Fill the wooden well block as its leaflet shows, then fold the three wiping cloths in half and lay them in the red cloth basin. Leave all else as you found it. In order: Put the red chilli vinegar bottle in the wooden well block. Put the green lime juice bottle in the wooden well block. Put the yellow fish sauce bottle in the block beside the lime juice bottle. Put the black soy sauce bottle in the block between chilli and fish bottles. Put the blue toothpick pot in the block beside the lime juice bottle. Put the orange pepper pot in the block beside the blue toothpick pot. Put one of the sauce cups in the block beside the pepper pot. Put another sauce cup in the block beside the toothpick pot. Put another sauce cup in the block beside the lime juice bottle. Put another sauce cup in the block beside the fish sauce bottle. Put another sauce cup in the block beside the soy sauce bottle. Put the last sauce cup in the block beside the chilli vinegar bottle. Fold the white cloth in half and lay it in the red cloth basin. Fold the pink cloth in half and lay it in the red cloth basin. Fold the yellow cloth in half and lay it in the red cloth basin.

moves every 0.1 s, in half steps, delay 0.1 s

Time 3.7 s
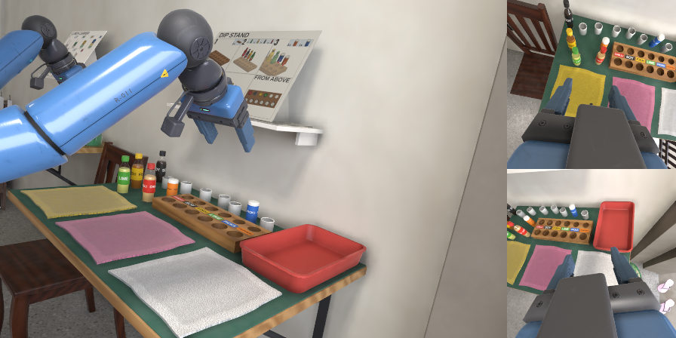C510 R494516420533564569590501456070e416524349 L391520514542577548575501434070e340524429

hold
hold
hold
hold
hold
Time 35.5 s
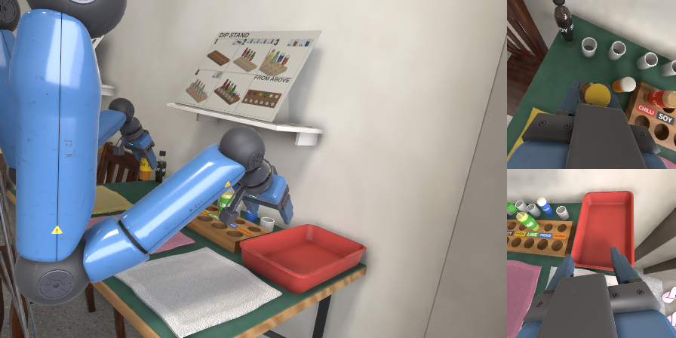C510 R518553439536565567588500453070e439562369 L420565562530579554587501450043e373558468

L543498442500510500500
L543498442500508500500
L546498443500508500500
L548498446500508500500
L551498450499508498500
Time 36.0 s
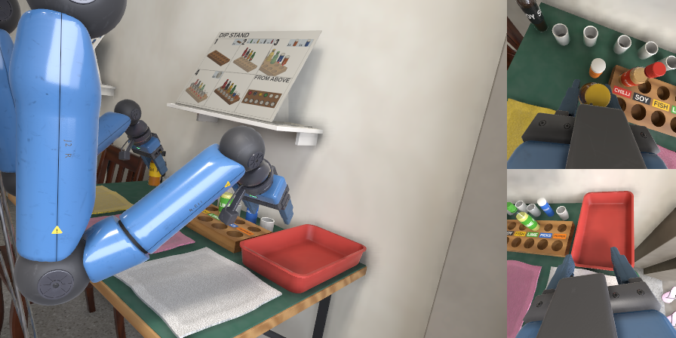C510 R518553439536565568588500453070e439562369 L432564546534579551582501443043e373559460

L553498450499508498500
L554500452500506500500
L554500452500506500500
L554498452500506500500
L553498450500506500500
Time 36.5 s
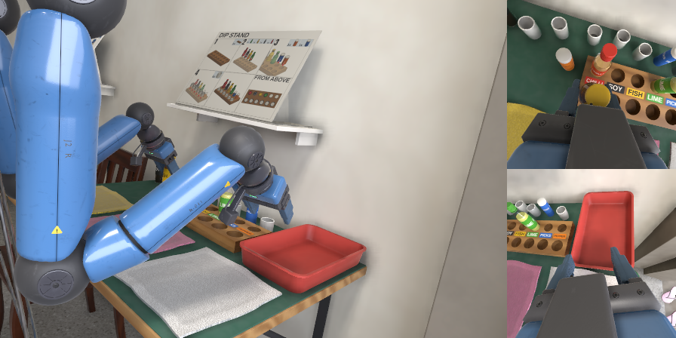C510 R518553439536565567588500453070e439562369 L447564532537579549579501438043e376560457

L552500451500508500500
L553500453499508498500
L554498455499506498500
L556500458500506500500
L560500475
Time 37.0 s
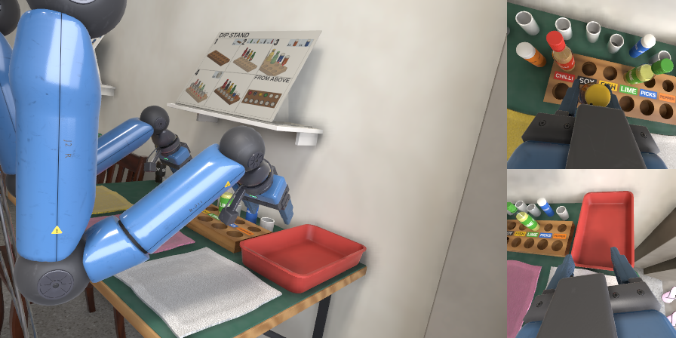C510 R518553439536565568588500453070e439562369 L462564519541579546575500434043e380559455

L560502493
L558504519500502500500
L553506537
L542508537
L527510530
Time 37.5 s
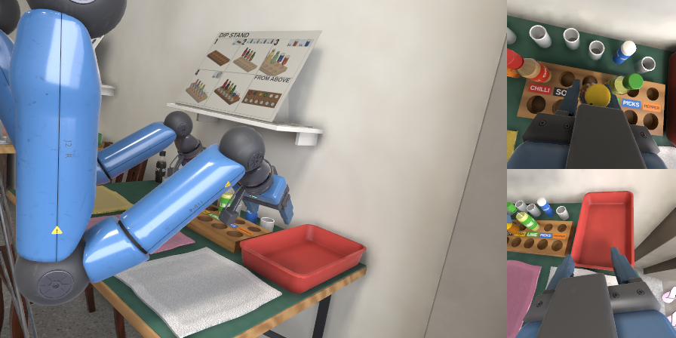C510 R518553439536565568588500453070e439562369 L478566520541579545573501432043e392555459

L515514519
L506516508
hold
hold
hold
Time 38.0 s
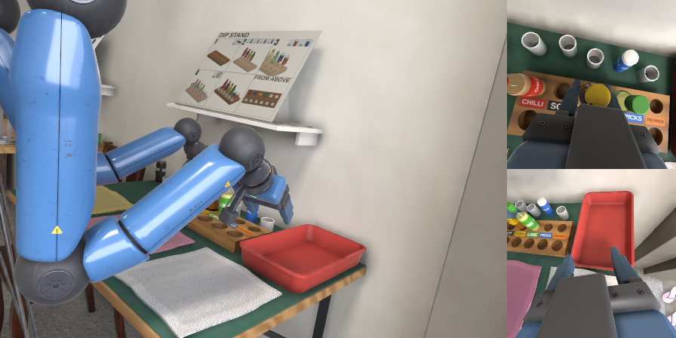C510 R518553439536565568588500453070e439562369 L483569524541579545573501432043e394554462

L500500500
hold
L497502499499500498500
L497504499498500497500
hold
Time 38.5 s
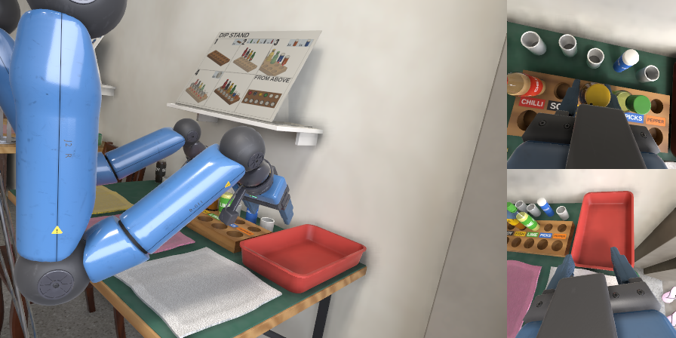C510 R518553439536565568588500453070e439562369 L482570524542579545573500432043e394554462

L500502500
L500504500
L500506500
L499508498
L499510498
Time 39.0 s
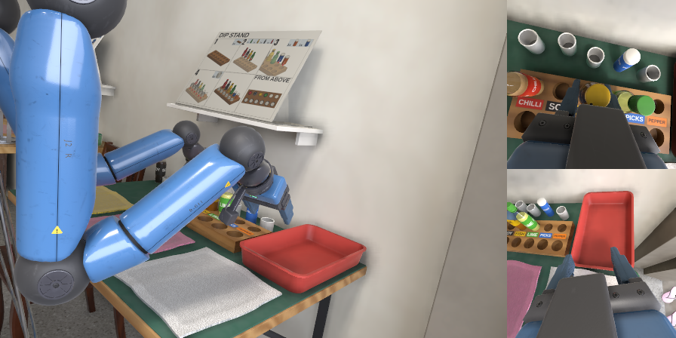C510 R518553439536565568588500453070e439562369 L483571524542579544573499432043e393554461

L500512500
L500512500
L500510500
L499508498
hold
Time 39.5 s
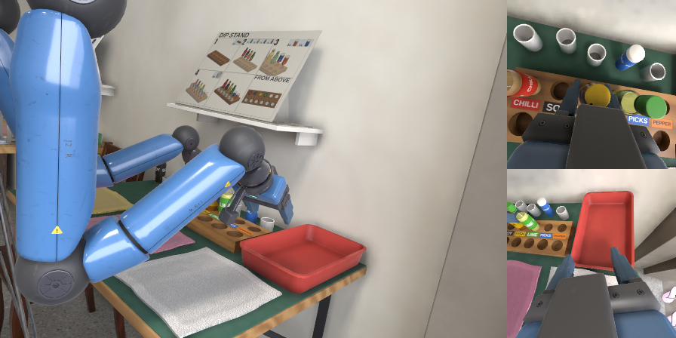C510 R518553439536565568588500453070e439562369 L483575524542579544573499432043e392555461

hold
L500500500
hold
L500500500500500500510
L500500500500500500508
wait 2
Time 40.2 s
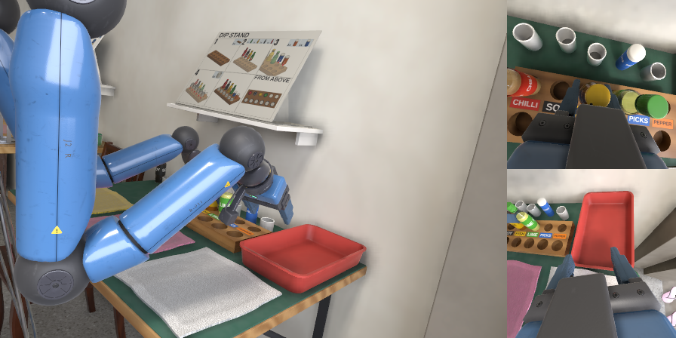C510 R518553439536565568588500453070e439562369 L482575524542579544573499432043e392555461

hold
hold
L492484491
L481466482
L471450471
L465438466
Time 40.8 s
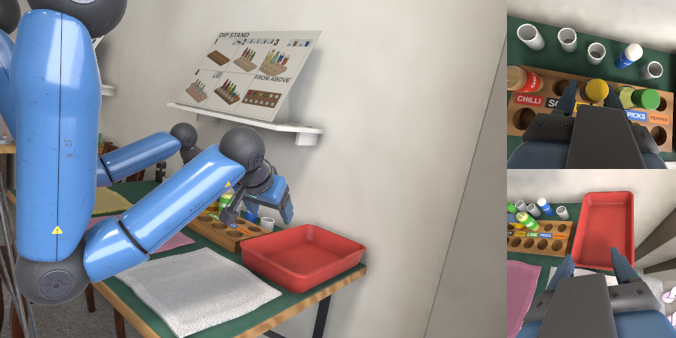C510 R518553439536565568588500453070e439562369 L481571522543579544573499432051e391555460

L458438473
L452448489500498500504
L444468518500494500500
L435486543498492501508
L429494556499492503500
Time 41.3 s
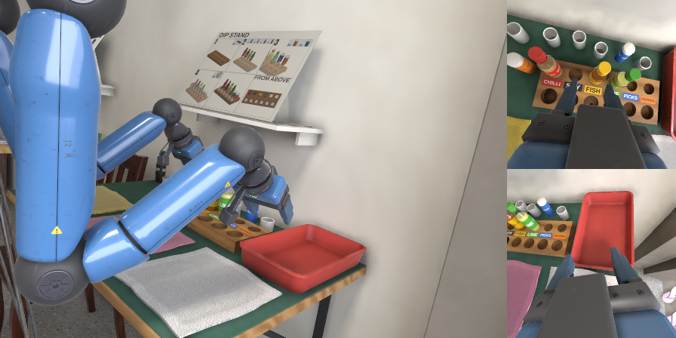C510 R518553438536564568588500453070e439562369 L468557519542579545574499433051e387557458

L429496559501492502511
L431496558500492500500
L431496558500492500503
L431496558501492502500
L434496560501492502500
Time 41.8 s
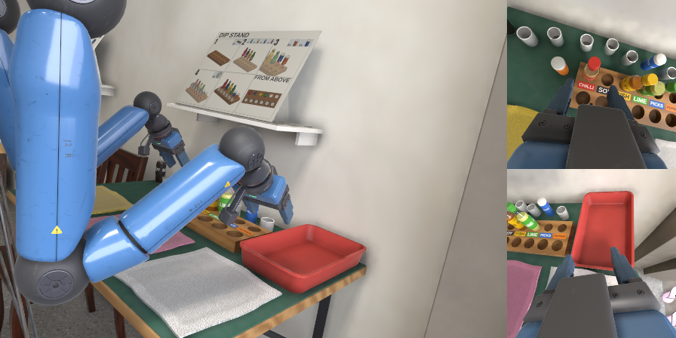C510 R518553439536564568588500453070e439562369 L449556535538579548579499439065e381558462

L443498566501492502500
L451498574502492499500
L458498578502492499500
L463500582501492502503
L463500582501492502500
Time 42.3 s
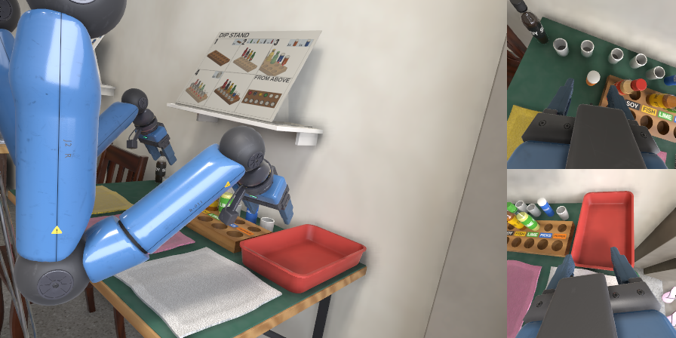C510 R518553439536564568588500453070e439562369 L433556554535579551583499445065e378556469

L463498582500492500500
L463498582500492500500
L460500581500492500500
L462500580500492500500
L463500582500492500500
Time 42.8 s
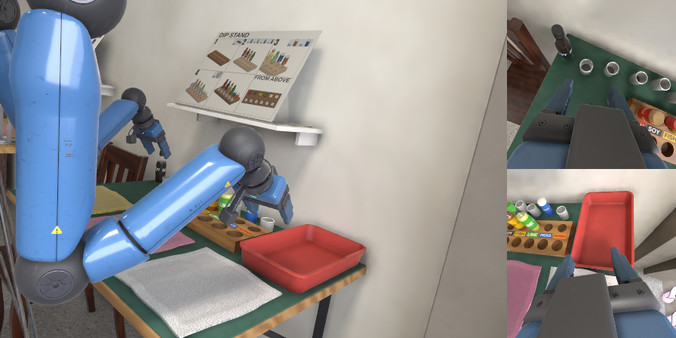C510 R518553439536564568588500453070e439562369 L423556577530579553587500451068e379551483

L465502581503492501500
L470508578503492501500
L487526567500494500500
L504546557500496500497
L518560553500498500497
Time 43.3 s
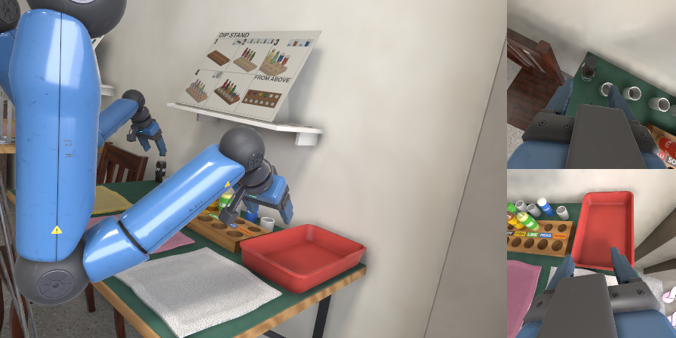C510 R518553439536564568588500453070e439562369 L415559599527579555590500457068e378543496

L523566549502500499495
L522560541
L519552533
L515536523500500500495
L512524514
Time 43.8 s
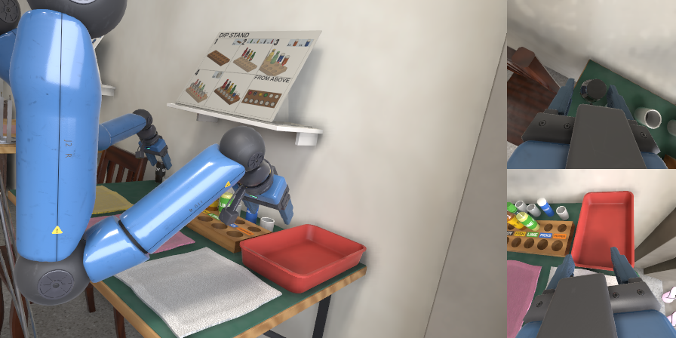C510 R518553439536565568588500453070e439562369 L420575612526579556591499458063e380537503

L506512506
L503502501
hold
hold
L500500500500500500495
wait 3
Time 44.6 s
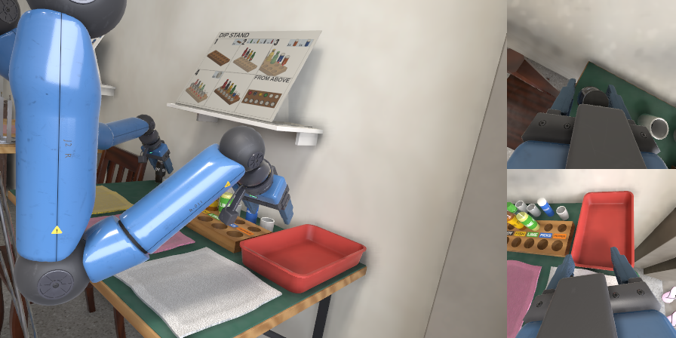C510 R518553439536565568588500453070e439562369 L421578614526579556591499458058e381535505

hold
hold
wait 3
L502500499500500500495
hold
L500500500500500500495
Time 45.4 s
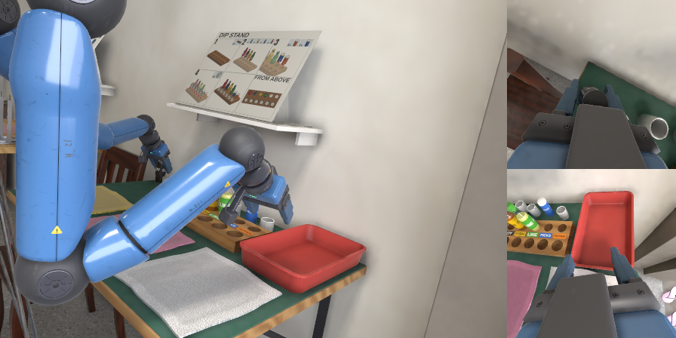C510 R518553439536565568588500453070e439562369 L421579614526579555591499458048e381535505

hold
L499500498500500500495
hold
L500498500500500500495
hold
hold
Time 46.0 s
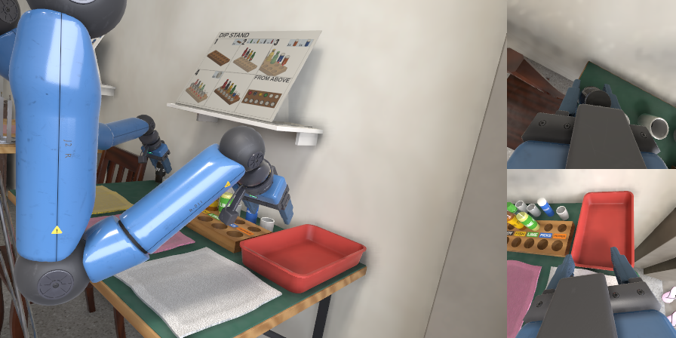C510 R518553439536565568588500453070e439562369 L421579614526579555591499458042e381535505

L499486498
L497470495
L494452492501500502500
L491442487
L490452473
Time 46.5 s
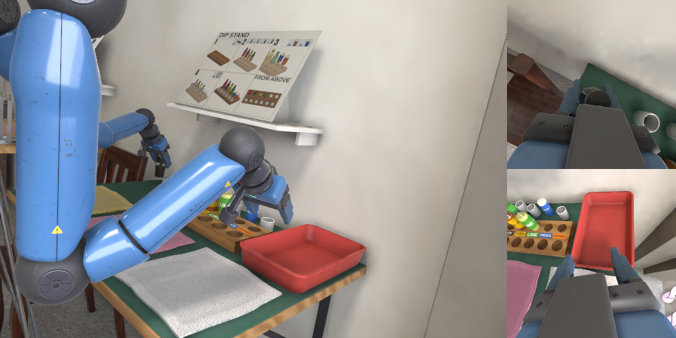C510 R518553439536565567588500453070e439562369 L420571612526579556591500458042e381536504

L487472458500502500500
L485486448
L483492442500502500500
L482496437500502500500
L482496437500502500500
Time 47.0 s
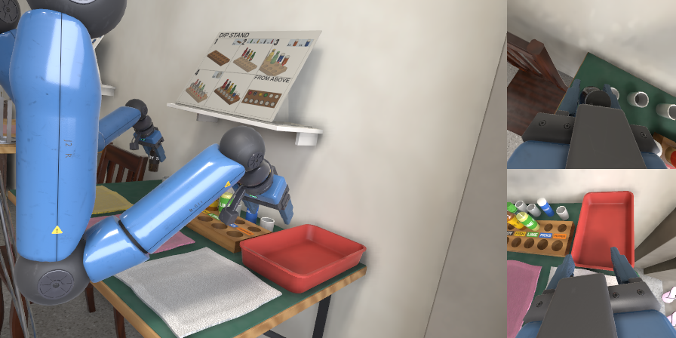C510 R518553439536565568588500453070e439562369 L416565599527579556590500456042e378543496

L484496436500502500500
L485496438500502500500
L491498439500504500500
L498498439
L513498441498504501500
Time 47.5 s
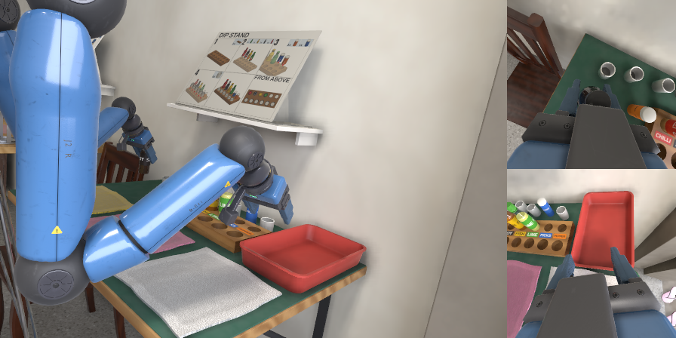C510 R518553439536565568588500453070e439562369 L413564582528578555589501454042e374552482

L526498442498506501500
L532500443500506500500
L533500445500506500500
L536500445499508498500
L534500443499508498500
